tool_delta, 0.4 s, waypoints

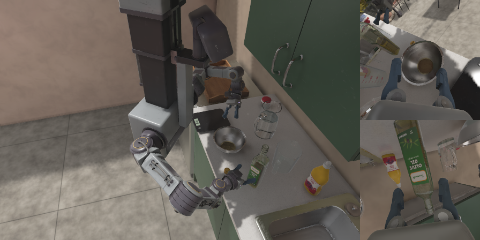R 269 940 595, 79 27 55, -57 -1 82, 72. L 250 923 947, -28 57 -77, -57 55 61, 72. Base. Camera 1101, -2 71 71, 100 3 0

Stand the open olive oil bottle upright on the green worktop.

R475502463501528500500 L500500500498499499500 B500500500
